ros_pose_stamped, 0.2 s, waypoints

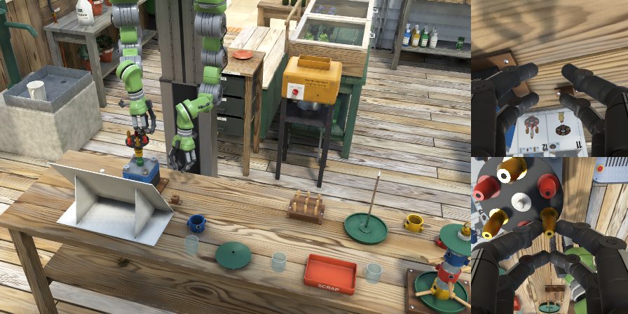R 486 61 279, 0 20 -98, -100 0 0, 11, tips 18 -13 146, 18 14 147, -18 6 144, -18 -7 144. L 454 183 101, 21 -6 -97, 26 97 0, 24, tips 18 20 147, 18 -20 146, -18 -20 146, -18 20 147. Base. Camera 1894 823 1270, -78 -22 -58, -28 96 1
right_pose: {position: {x: 0.4859, y: 0.0613, z: 0.2786}, orientation: {x: -0.704, y: 0.703, z: 0.069, w: 0.069}}
right_gripper: {position: 0.0106}
right_thumb: {thumb_x: 0.0184, thumb_y: -0.0130, thumb_z: 0.1463}
right_index: {index_x: 0.0184, index_y: 0.0136, index_z: 0.1466}
right_middle: {middle_x: -0.0184, middle_y: 0.0062, middle_z: 0.1438}
right_ring: {ring_x: -0.0184, ring_y: -0.0067, ring_z: 0.1438}
left_pose: {position: {x: 0.4540, y: 0.1828, z: 0.1009}, orientation: {x: 0.131, y: 0.985, z: -0.016, w: 0.111}}
left_gripper: {position: 0.0240}
left_thumb: {thumb_x: 0.0184, thumb_y: 0.0199, thumb_z: 0.1465}
left_index: {index_x: 0.0184, index_y: -0.0200, index_z: 0.1463}
left_middle: {middle_x: -0.0184, middle_y: -0.0197, middle_z: 0.1464}
left_ring: {ring_x: -0.0184, ring_y: 0.0198, ring_z: 0.1466}
base: {forward: 0.0000, left: 0.0000, turn_left: 0.000}

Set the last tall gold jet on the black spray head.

right_pose: {position: {x: 0.4860, y: 0.0612, z: 0.2791}, orientation: {x: -0.709, y: 0.698, z: 0.069, w: 0.071}}
right_gripper: {position: 0.0169}
right_thumb: {thumb_x: 0.0184, thumb_y: -0.0168, thumb_z: 0.1467}
right_index: {index_x: 0.0184, index_y: 0.0168, index_z: 0.1470}
right_middle: {middle_x: -0.0184, middle_y: 0.0096, middle_z: 0.1441}
right_ring: {ring_x: -0.0184, ring_y: -0.0101, ring_z: 0.1441}
left_pose: {position: {x: 0.4535, y: 0.1832, z: 0.1011}, orientation: {x: 0.131, y: 0.985, z: -0.016, w: 0.111}}
left_gripper: {position: 0.0238}
left_thumb: {thumb_x: 0.0184, thumb_y: 0.0200, thumb_z: 0.1465}
left_index: {index_x: 0.0184, index_y: -0.0201, index_z: 0.1462}
left_middle: {middle_x: -0.0184, middle_y: -0.0186, middle_z: 0.1457}
left_ring: {ring_x: -0.0184, ring_y: 0.0194, ring_z: 0.1467}
base: {forward: 0.0005, left: 0.0005, turn_left: 0.000}
